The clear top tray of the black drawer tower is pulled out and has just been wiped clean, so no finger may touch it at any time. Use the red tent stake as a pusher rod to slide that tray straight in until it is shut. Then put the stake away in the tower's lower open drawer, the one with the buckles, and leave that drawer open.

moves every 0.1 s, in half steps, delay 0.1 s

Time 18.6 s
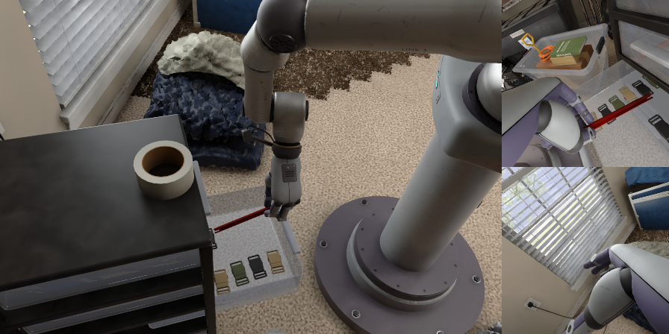C549 R521620501418540459464520591106t516488636i528615637m506616638r482616634 L522711396483598511478485596006t517461636i523437637m505440637r489472570

L469584490499500510500
L466574489496500514500
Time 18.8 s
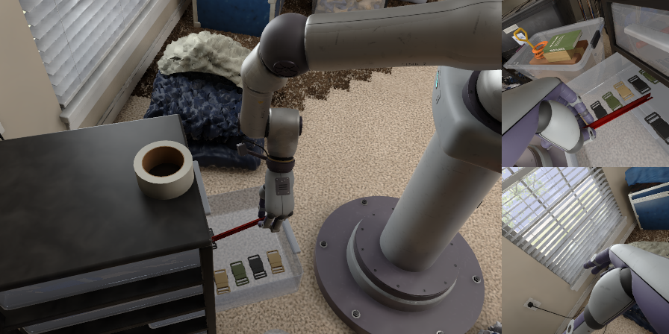C549 R521620501418540459464520591106t516488636i528615637m506616638r482616634 L519721395480597511479485596006t517461636i523437637m505440637r489472570

L466564489495500516500
L467558491495500516500
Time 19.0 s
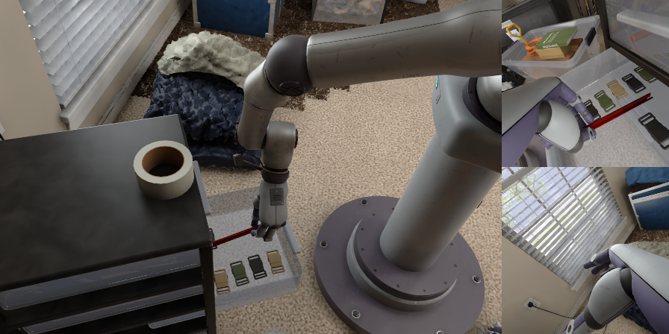C549 R521620501418540459464520591106t516488636i528615637m506616638r482616634 L514731394474596509480485597006t517461636i523437637m505440637r489472570

L467554491495500516500
L473544492495500516500
